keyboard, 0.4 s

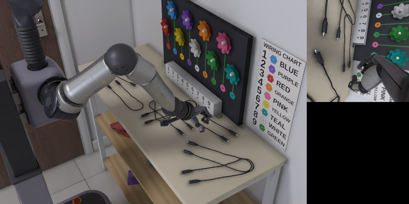R 148 925 1018, 56 79 -25, 43 -2 90, 12, tips 14 22 90, 14 57 91, 5 36 62, -9 34 55. Base. Camera 1013, -3 62 79, 100 6 0

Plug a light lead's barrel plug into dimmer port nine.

> d51 f16 w13 e18 l2 x1
